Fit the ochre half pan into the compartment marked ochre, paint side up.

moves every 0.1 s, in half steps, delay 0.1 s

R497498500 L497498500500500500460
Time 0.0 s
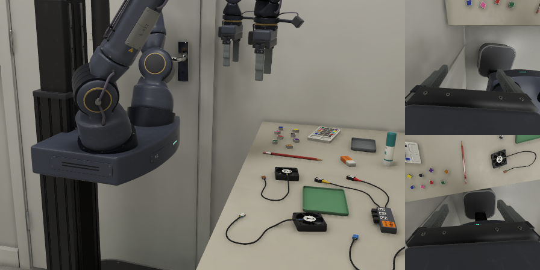C516 R546556594500600500470500405111e481490551 L528560675500600500470500405110e452482683

L502502493500502500460
L509506482500508500460
L523514465500514500460
L535520449500522500460
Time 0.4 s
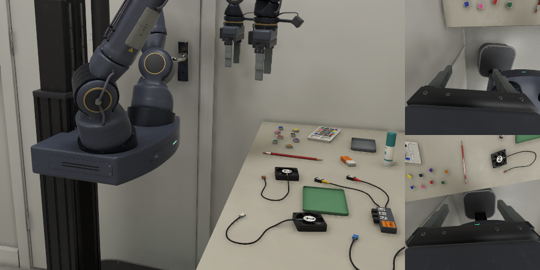C516 R546556594500600500470500405111e481490551 L529561672500600500466500406083e454482683

L547528434500530500461
L555536422500534500500
L558542414499538498500
L560544413499538498500
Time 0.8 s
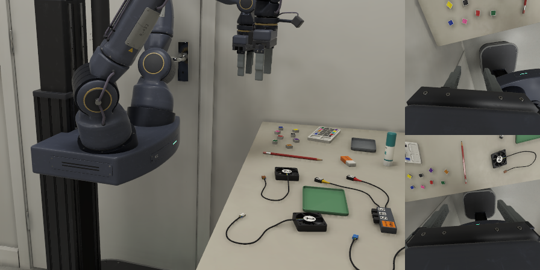C516 R546556594500600500470500405111e481490551 L540568658499600500447500415043e469481683

L558546414500538497500
L558550417500538497500
L558552420499538498500
L556558421499538498500
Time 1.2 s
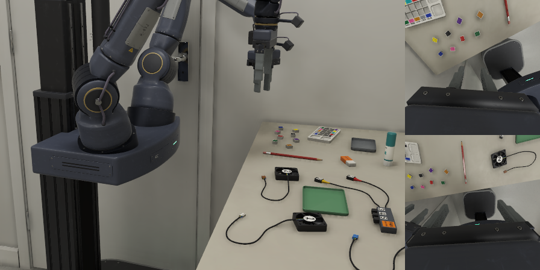C516 R546556594500600500470500405111e481490551 L553578641499600501425500434037e491483678

L553562424499538498500
L551566428499538498500
L546568437499536498500
L539568446499532498500
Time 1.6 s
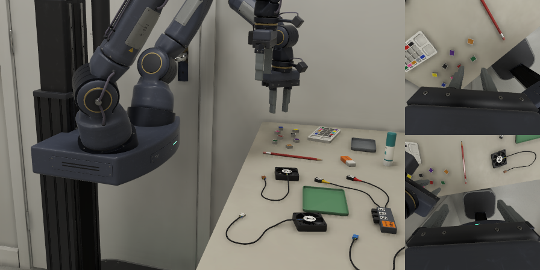C516 R546556594500600500470500405111e481490551 L565592625499600500410499457037e512491669

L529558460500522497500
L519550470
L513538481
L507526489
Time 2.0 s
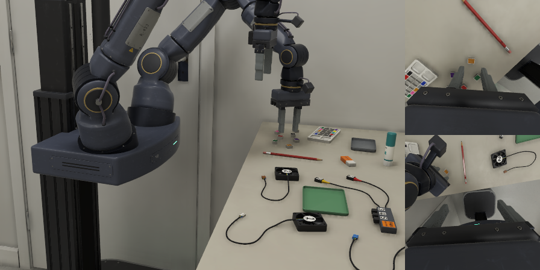C516 R546556594500600500470500405111e481490551 L571604618500600500405500469037e524499662

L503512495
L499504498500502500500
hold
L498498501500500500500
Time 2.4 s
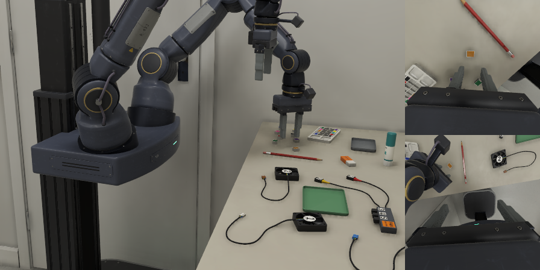C516 R546556594500600500470500405111e481490551 L572607617500600500405500470037e526502660

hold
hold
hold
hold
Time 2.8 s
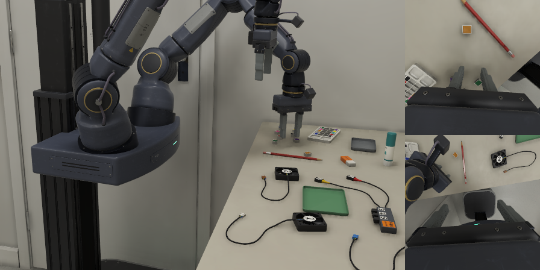C516 R546556594500600500470500405111e481490551 L572607617500600500405500469037e526502660

hold
L502496490500498500495
L509492479
L519490463500496500500
L525492452500492500500
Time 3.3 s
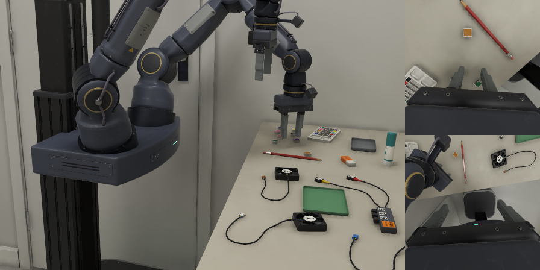C516 R546556594500600500470500405111e481490551 L573606615500600500405500469037e527502659

L529492444500490500500
L527496446499492498500
L524500454499494498500
L519506463
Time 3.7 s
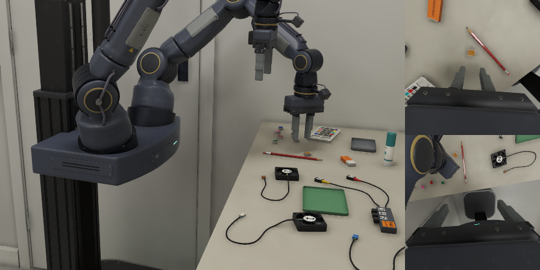C516 R546556594500600500470500405111e481490551 L579605604500600500407500463032e531507651

L512506477500498500500
L505506488
L500504494
hold
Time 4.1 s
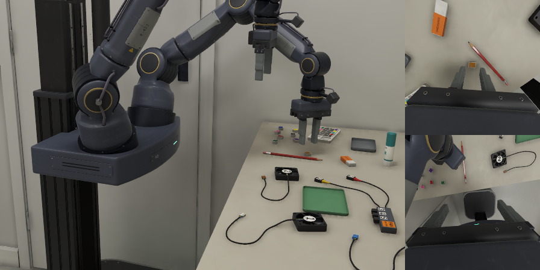C516 R546556594500600500470500405111e480490551 L583607599499600500408499461032e533510647

hold
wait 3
L497496500
hold
hold
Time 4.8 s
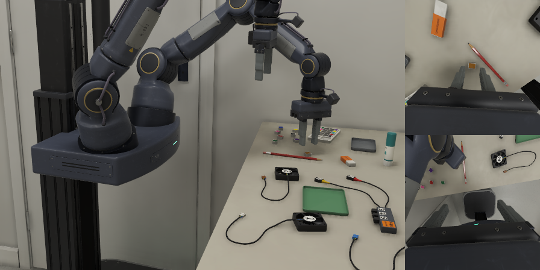C516 R546556594500600500470500405111e480490551 L583607598500600500408500461032e533510647

hold
L498510501
L498522501
L498530501
L498530501
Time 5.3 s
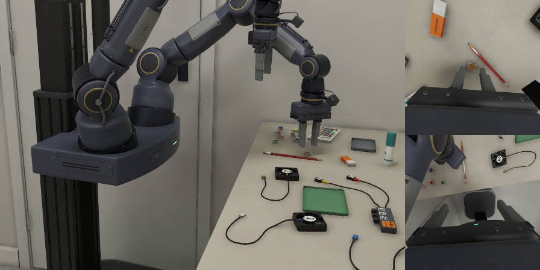C516 R546556594500600500470500405111e481490551 L583609599499600500408499461032e534511646

L497522500
L497512500
L499504498
hold
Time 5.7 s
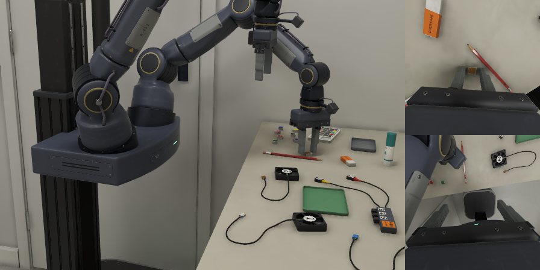C516 R546556594500600500470500405111e481490551 L582614599499600500408499461032e535513646

hold
L497500500500500500481
hold
hold
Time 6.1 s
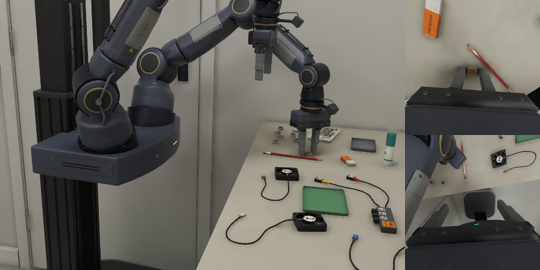C516 R546556594500600500470500405111e480490551 L583614599499600500408499461032e535514645

hold
hold
hold
hold
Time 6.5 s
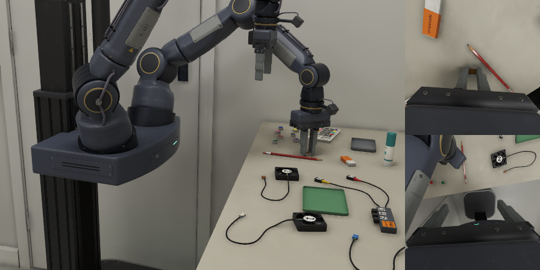C516 R546556594500600500470500405111e480490551 L583614599499600500408499461018e536514645

hold
L501486504
L505474512
L512466532500492500500
L522466554502482499500
L533470579500472500500
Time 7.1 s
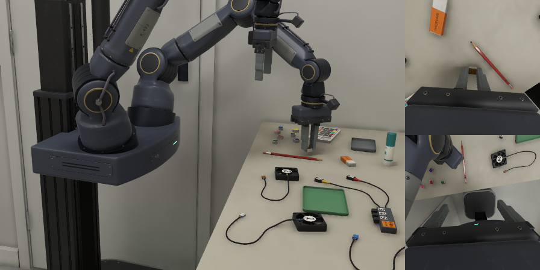C516 R546556594500600500470500405111e480490551 L584610601499600500409499460018e534512648

L539476593500466500500
L543484600500462500500
L546488600500462500500
L543496600502464499500
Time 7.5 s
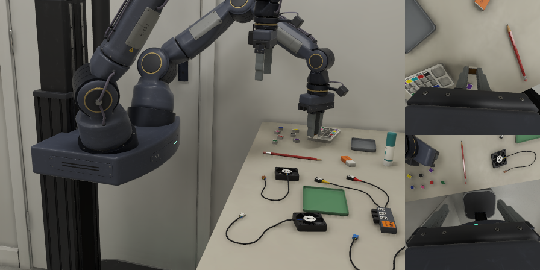C516 R546556594500600500470500405111e481490551 L592605620500600500421500439018e533509657

L544498602502464499500
L540502594500466500500
L536506582500470500500e513526534
L529510572502474499500
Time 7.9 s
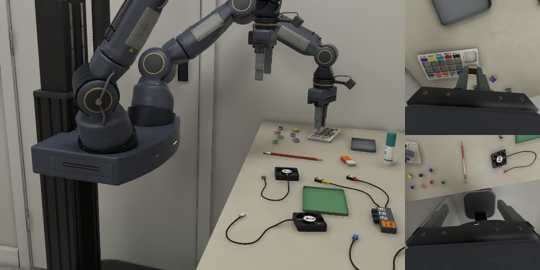C516 R546556594500600500470500405111e480490551 L601605641499600500439499421018e534512664

L525512560502478499500
L520514546500486500500
L516514534500492500500
L507512520
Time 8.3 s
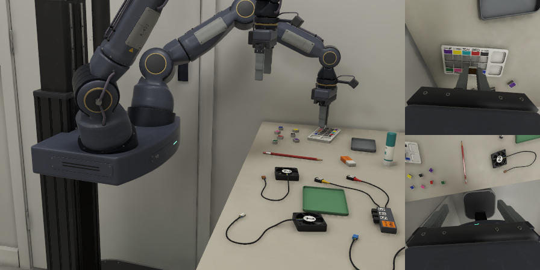C516 R546556594500600500470500405111e480490551 L607608654499600500452500412018e537517669

L502508509
L498504501
L497500500
hold
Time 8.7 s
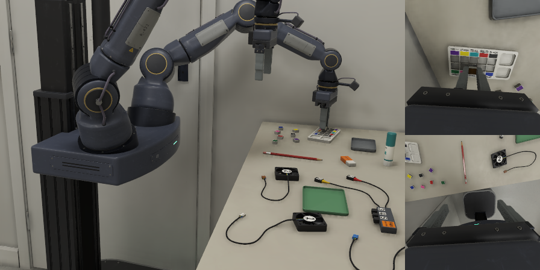C516 R546556594500600500470500405111e480490551 L608610657499600500453500412018e538519670

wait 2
L499500498
L500502497
L500504497
L499506498
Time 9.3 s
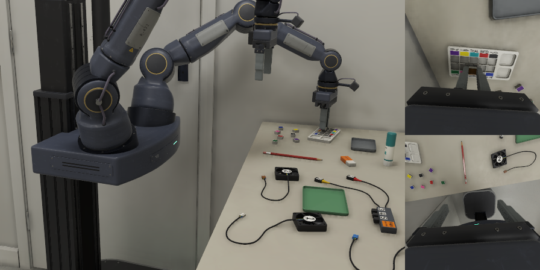C516 R546556594500600500470500405111e480490551 L608611657499600500453500412018e538519670

L497508500
L497508500
L496506498
hold
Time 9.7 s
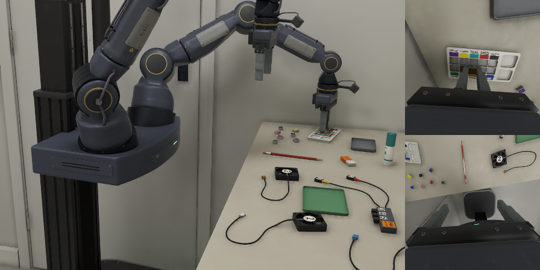C516 R546556594500600500470500405111e480490551 L608613657499600500453500412018e538520670

L497500500
L499500498
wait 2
L497500500500500500513
L497496500
L497490500
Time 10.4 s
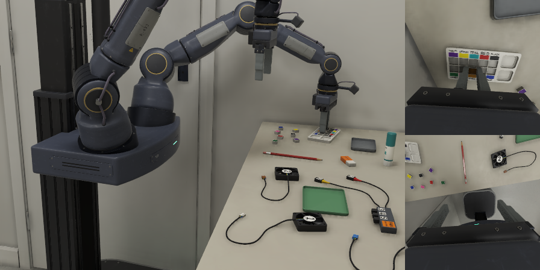C516 R546556594500600500470500405111e481490551 L608613657500600500453500412018e539521670

L499480498499500498540
L497466497
L496454498
L499438498
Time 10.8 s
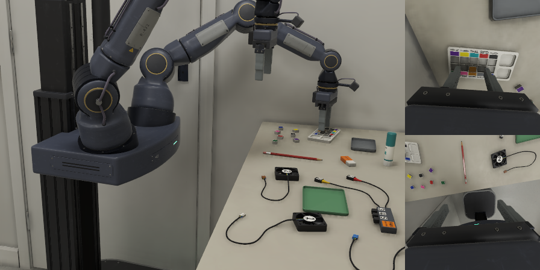C516 R546556594500600500470500405111e480490551 L608610657500600500453500412060e538519670

L499430498
L499432498
L496442498
L497458500
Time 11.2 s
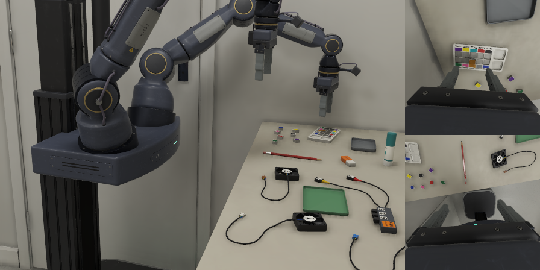C516 R546556594500600500470500405111e480490551 L608597657500600500453500412060e534514670

L499472498
hold
L499494498
hold
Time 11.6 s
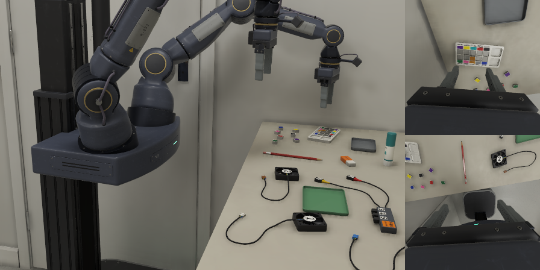C516 R546556594500600500470500405111e481490551 L608591657500600500453500412060e533512670

hold
hold
hold
hold
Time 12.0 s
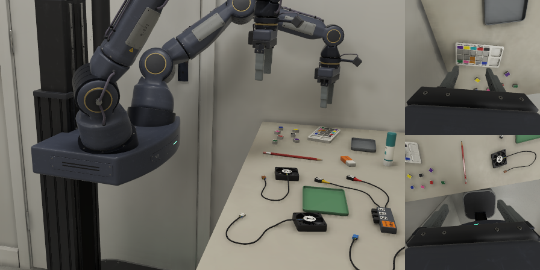C516 R546556594500600500470500405111e481490551 L608591657500600500453500412060e533512670

hold
hold
hold
hold
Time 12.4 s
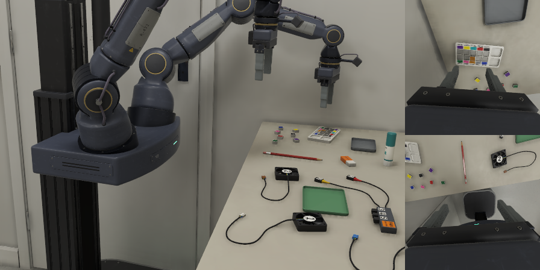C516 R546556594500600500470500405111e480490551 L608591657500600500453500412060e533512670

done
